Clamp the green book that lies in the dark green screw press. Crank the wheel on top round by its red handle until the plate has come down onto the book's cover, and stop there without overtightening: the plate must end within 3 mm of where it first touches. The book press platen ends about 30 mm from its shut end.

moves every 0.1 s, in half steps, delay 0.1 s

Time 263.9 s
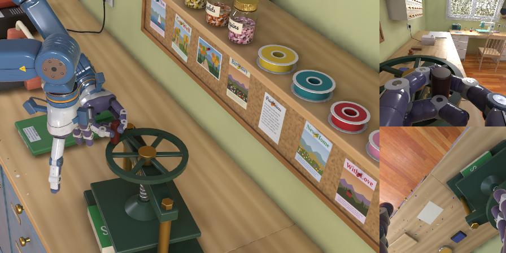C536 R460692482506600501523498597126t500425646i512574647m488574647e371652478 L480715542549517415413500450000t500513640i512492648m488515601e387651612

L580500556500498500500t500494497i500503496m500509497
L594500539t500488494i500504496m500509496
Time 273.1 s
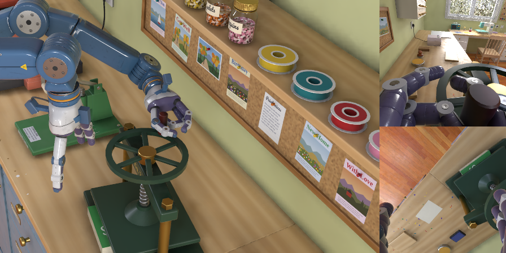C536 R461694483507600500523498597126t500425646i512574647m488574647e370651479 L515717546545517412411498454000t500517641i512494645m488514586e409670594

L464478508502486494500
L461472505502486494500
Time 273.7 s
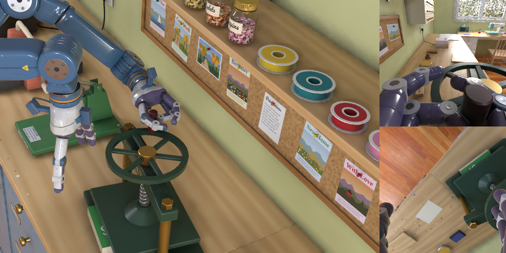C536 R461693483507600500523498597126t500425646i512574647m488574647e370651479 L509715549553515416415503447000t500518642i512494645m488518585e402662599

L485484486500496503500
R456548482
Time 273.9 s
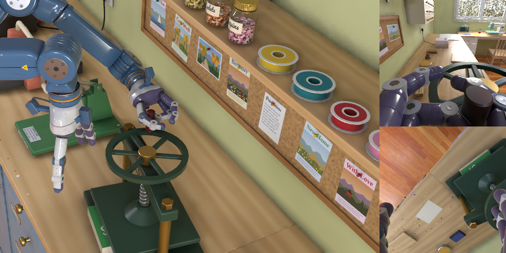C536 R461693483507600500523498597126t500425646i512574647m488574647e370650479 L508714549553515416415503447000t500519642i512494645m488518584e401661600

hold
hold
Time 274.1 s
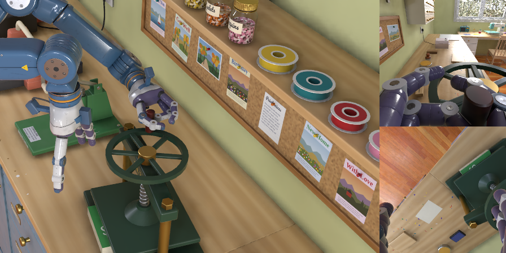C536 R461694483507600500523498597126t500425646i512574647m488574647e370650479 L508714549553515416415503447000t500519642i512494645m488518584e401661600

Lt500504502m500499500
Lt500537505
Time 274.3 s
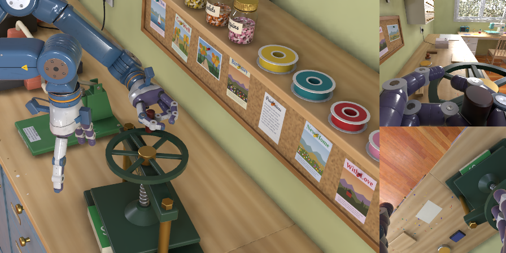C536 R461693483507600500523498597126t500425646i512574647m488574647e370650479 L508714549553515416415503447000t500519642i512494645m488518584e401661600

Lt500537505m500500501
R458548483501502516500 Lt500538500
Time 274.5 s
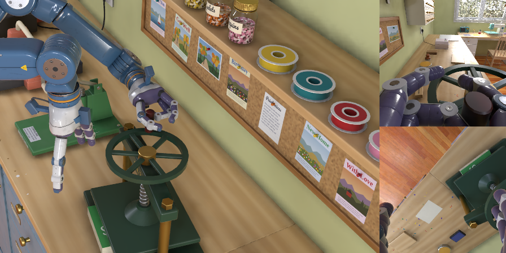C536 R461693482507600500523498597126t500425646i512574647m488574647e370650479 L508713548553515416415503447015t500538647i512494645m488516583e401660600

Lt500516499m500502502
L497500498t500499500
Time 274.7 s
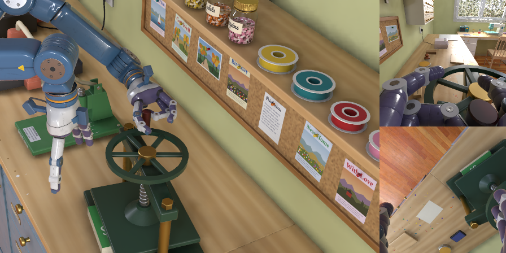C536 R460693482507600500523498597126t500425646i512574647m488574647e370651479 L507713547553515416415503447037t500560647i512494645m488516582e401660600

R464552488 L497500498t500488501
L496500499t500488501
